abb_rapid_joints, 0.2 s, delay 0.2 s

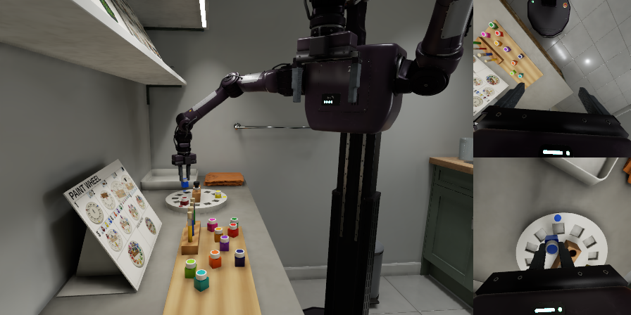R joints 76 98 -124 61 -47 23 -12, 170 -736 106, 0 1 -100, -96 29 0, 25. L joints 141 16 -122 91 -75 48 157, 490 82 486, 0 0 -100, 0 100 0, 110. Torso joints 860. Base. Camera 1091 334 470, -77 -62 -18, -63 78 1
T_ROB_R: MoveAbsJ [76.3,98.0,-123.7,60.5,-47.1,23.3,-12.3], vmax, fine, tool0;
T_ROB_R: g_MoveTo 25.2;
T_ROB_L: MoveAbsJ [140.5,15.9,-122.4,90.7,-75.1,47.7,156.9], vmax, fine, tool0;
T_ROB_L: g_MoveTo 110.0;
Set_torso [859.8];
Set_base [0.0,0.0,0.0];

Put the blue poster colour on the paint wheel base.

T_ROB_R: MoveAbsJ [72.6,93.8,-134.1,56.6,-33.0,30.0,-5.4], vmax, fine, tool0;
T_ROB_R: g_MoveTo 0.2;
T_ROB_L: MoveAbsJ [140.5,15.9,-122.5,90.6,-75.1,47.7,156.8], vmax, fine, tool0;
Set_base [0.0,0.1,0.0];
